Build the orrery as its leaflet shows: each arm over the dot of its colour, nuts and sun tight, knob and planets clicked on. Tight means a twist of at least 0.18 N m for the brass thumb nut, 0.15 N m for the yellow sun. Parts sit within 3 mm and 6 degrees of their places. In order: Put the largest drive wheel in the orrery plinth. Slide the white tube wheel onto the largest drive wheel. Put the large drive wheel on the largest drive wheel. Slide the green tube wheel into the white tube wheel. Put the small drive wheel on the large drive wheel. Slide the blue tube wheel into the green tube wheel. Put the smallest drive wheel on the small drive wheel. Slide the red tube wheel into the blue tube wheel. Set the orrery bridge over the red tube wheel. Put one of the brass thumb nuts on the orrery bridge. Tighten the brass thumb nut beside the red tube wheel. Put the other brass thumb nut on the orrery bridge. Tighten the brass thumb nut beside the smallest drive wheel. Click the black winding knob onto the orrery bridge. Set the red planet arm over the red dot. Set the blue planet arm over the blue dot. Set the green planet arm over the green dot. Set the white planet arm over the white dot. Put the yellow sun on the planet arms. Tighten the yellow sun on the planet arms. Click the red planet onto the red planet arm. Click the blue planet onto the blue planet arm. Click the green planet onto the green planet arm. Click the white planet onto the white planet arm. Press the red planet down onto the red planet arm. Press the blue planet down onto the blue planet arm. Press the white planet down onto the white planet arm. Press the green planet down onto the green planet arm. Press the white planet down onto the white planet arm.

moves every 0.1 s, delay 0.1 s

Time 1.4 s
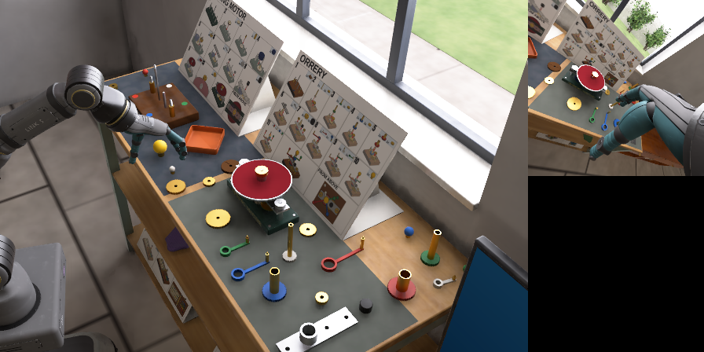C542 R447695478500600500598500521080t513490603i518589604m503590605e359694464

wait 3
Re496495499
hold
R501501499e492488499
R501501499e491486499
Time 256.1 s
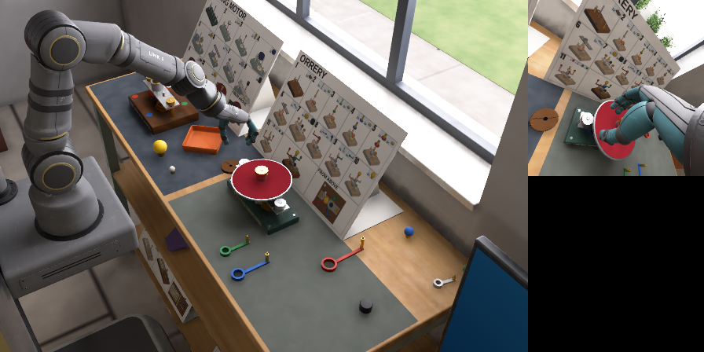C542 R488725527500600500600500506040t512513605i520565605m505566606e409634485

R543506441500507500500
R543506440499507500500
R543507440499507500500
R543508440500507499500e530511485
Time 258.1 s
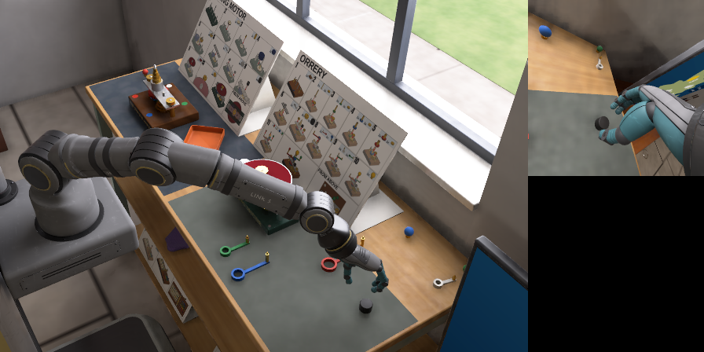C542 R553749436499600501596501470040t512513605i520565605m505566606e454680455

hold
hold
R500500501500500500500
hold
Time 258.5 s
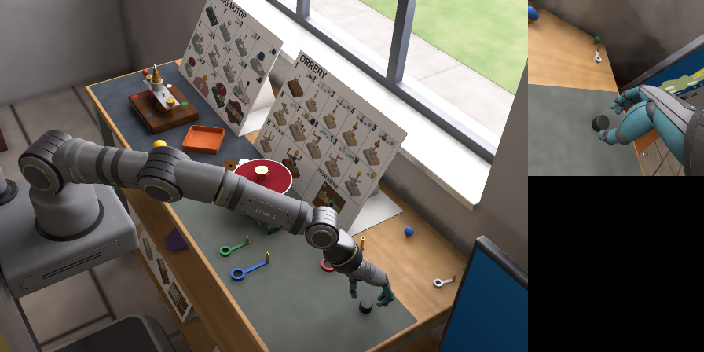C542 R555754434500600500595500469040t512513605i520565605m505566606e455688455

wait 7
R500500501
hold
hold
hold
hold
hold
hold
R499506500
R499512500
R499517500
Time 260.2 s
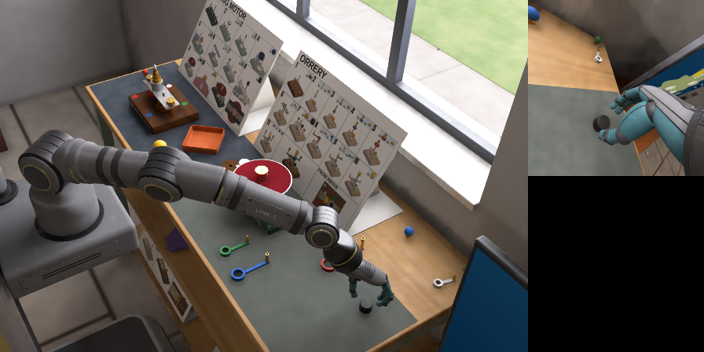C542 R555755434500600500595500469040t512513605i520565605m505566606e455688455

R499517500t500504500i500498500m500497500
R500512500t500506500i500495500m500495500
R500507500m500495500
Rt500505500i500496500m500494500
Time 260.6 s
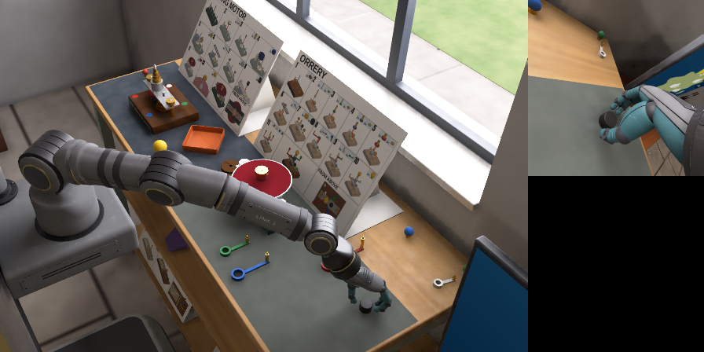C542 R555760434500600500595500469035t512516605i520563605m505563606e456690455

Rt500505500i500496500m500494500
Ri500496500m500494500
Rt500505500i500496500m500494500
Rt500500499i500496500m500500499
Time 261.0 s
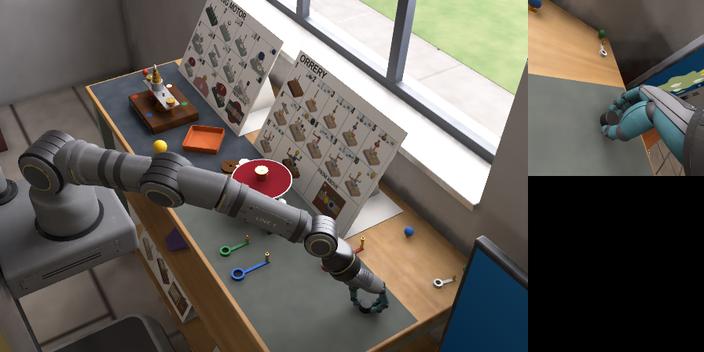C542 R555761434500600500595500469024t512521605i520558605m505557606e456691455

Rt500502499i499500500m500498499
Rt501509498i499498499m500495498
Rt502515497i499496499m500492498
Rt502518495i499493498m499491497
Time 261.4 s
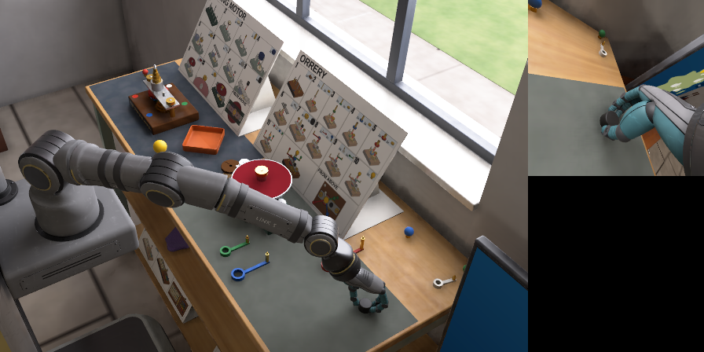C542 R555761434500600500595500469022t512521604i520557605m505556605e456691455

hold
R499494501t500516495i499492498m499490496
R499485502m500490496
R495471508500499500500
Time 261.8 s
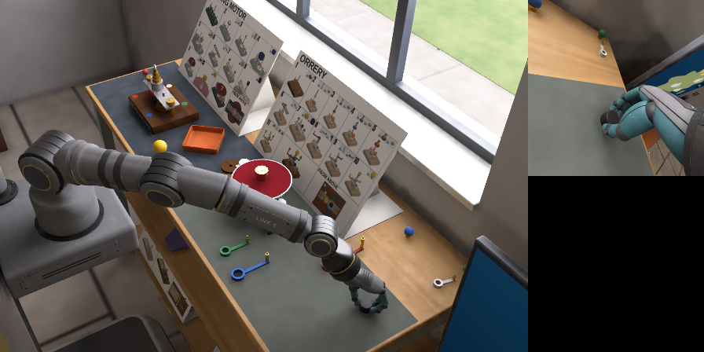C542 R555761434500600500595500469020t513523604i519556605m505556606e456691455

R488460517500498500500
R480453529500496500500
R471455540500494500500e475431508
R465460548500493500500
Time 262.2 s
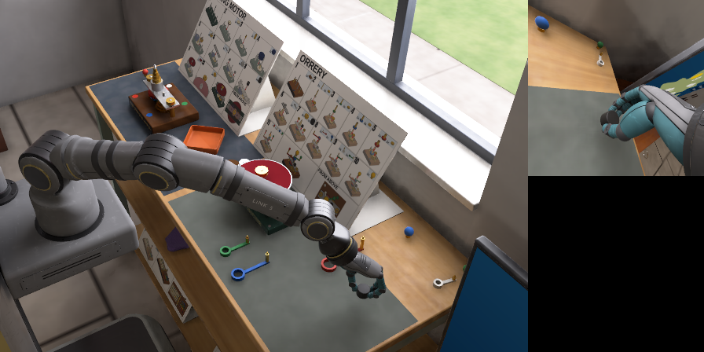C542 R552750438500600500596500471020t513523604i520556605m505555605e453678456

R461467553500492501500
R460472556500492501500
R459476558501492501500
R459479559501492501500
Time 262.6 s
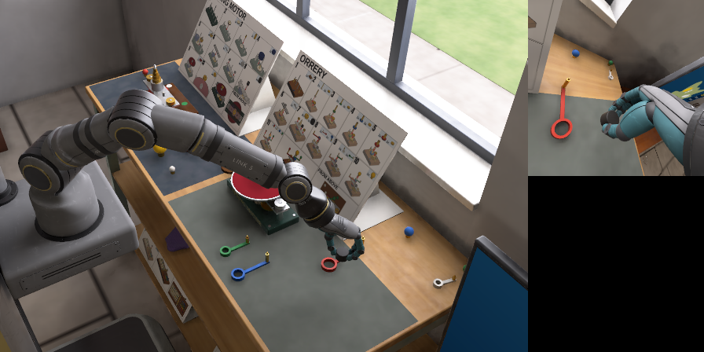C542 R541738453501600499598499479020t513523604i520556605m505555605e444658461

R458482559501492501500
R458484559500491501500
R458486560500491501500
R458488561500491501500
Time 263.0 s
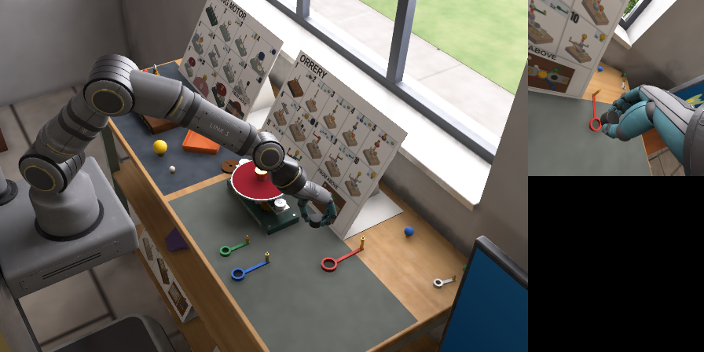C542 R528732472501600500599499487020t513523604i520556605m505555605e434646469

R458489561500492501500
R458491561500492501500
R458492560500491501500t499515495i500493498
R458493560500491501500
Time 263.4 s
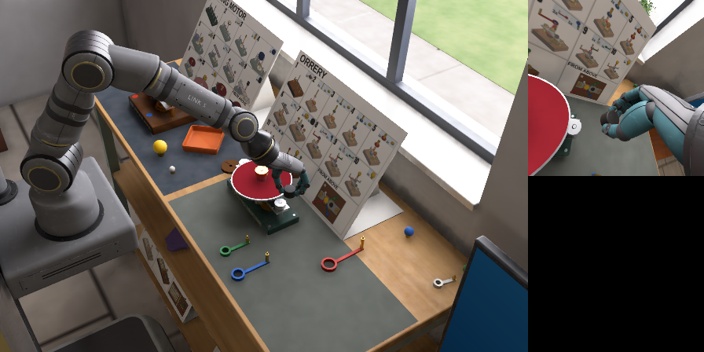C542 R514728491500600500600500497020t513523604i520556605m505555605e423639477

R458493560500491501500
R457494560500491501500
R457495560501492500500
R458497559501492500500
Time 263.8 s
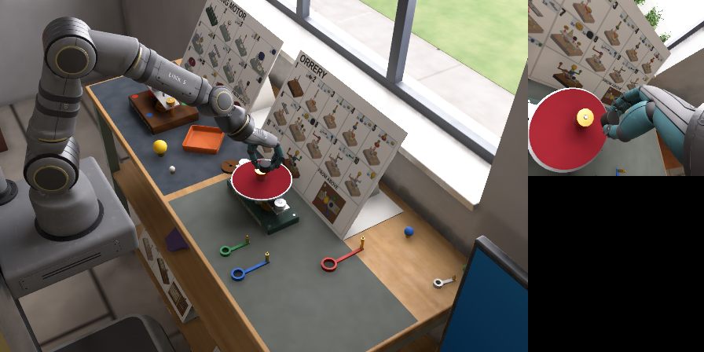C542 R501726510500600500600500507020t511523604i520555605m505555605e414635482

R458497560500492500500
R458498560500491501500t502516496
R458498560500491501500
R458499559500491501500
